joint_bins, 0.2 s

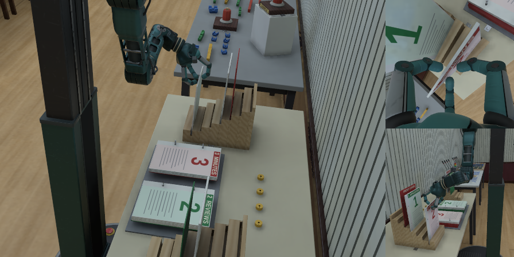R joints -89 16 86 -67 -93 -101, 256 392 979, 46 1 -89, -89 -1 -46, 30, tips 0 -23 137, 21 12 136, -20 12 136. Torso joints 819. Base. Camera 445 -1264 1900, -10 82 -57, 99 16 6

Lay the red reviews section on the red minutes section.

128 128 128 128 128 128 42 128 135 135 128 128 128 128 128 128 128 128 128 128
